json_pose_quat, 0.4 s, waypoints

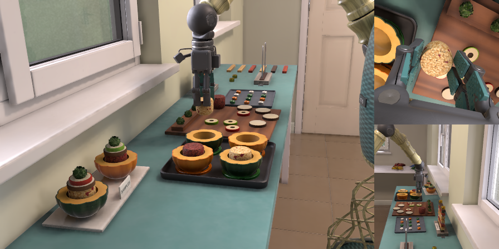R 668 28 125, 0 0 -100, -12 -99 0, 51. Camera 571 1182 431, 12 -94 -32, -99 -12 -4
{"arm": {"position": [0.668, 0.028, 0.125], "rotation": [0.002, 0.998, -0.062, -0.001], "gripper": 0.051}}

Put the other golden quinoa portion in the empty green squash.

{"arm": {"position": [0.662, 0.127, 0.122], "rotation": [-0.001, 0.998, -0.060, 0.000]}}
